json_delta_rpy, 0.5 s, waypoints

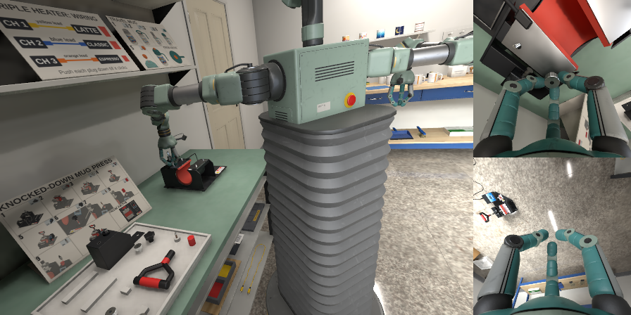R 105 -586 1096, 0 0 -100, 100 -6 0, 14, tips 0 -15 147, 13 8 146, -13 7 146. L 542 477 963, 0 0 -100, -86 -51 0, 19, tips 0 19 146, 8 -16 144, -15 -4 144. Base. Camera -588 534 1372, 87 -32 -38, -39 -91 -15

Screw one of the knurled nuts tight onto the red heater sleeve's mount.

{"right": {"position": {"x": 0.7, "y": -0.6, "z": -0.4}, "rotation": {"roll": 0.3, "pitch": 0.1, "yaw": 0.0}, "thumb": {"thumb_x": 0.0, "thumb_y": 0.1, "thumb_z": 0.0}, "index": {"index_x": 0.0, "index_y": 0.5, "index_z": 0.6}, "middle": {"middle_x": 0.0, "middle_y": 0.5, "middle_z": 0.6}}, "left": {"position": {"x": 1.1, "y": -3.2, "z": 2.6}, "rotation": {"roll": -0.1, "pitch": 0.0, "yaw": -0.1}, "grip": 0.17, "thumb": {"thumb_x": 0.0, "thumb_y": 3.0, "thumb_z": -1.0}, "index": {"index_x": 5.0, "index_y": -1.0, "index_z": 0.0}, "middle": {"middle_x": -1.3, "middle_y": -1.2, "middle_z": -0.7}}, "base": {"forward": 0.1, "left": 0.4, "turn_left": 0.0}}
